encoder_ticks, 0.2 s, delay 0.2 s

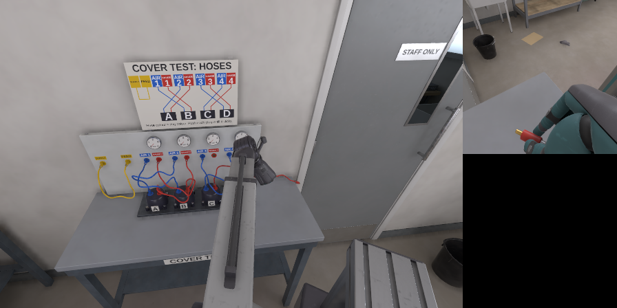R joints 71 97 78 150 91 -38, 149 -612 1073, 12 -56 -82, -88 32 -35, 0, tips 19 38 122, 16 60 122, 7 33 70, -7 29 64, -17 29 66. Torso joints 699. Base. Head -64 35. Camera -10 90 1696, 35 -74 -58, -90 -43 0
2854,3154,78,3759,3078,1614,0,19,38,122,16,60,122,7,33,70,-7,29,64,-17,29,66,699,0,0,2048,1316,2449

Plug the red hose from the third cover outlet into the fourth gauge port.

2825,3189,59,3791,2960,1437,0,21,60,112,19,41,116,7,33,70,-8,29,63,-15,30,65,699,0,0,2048,1316,2449
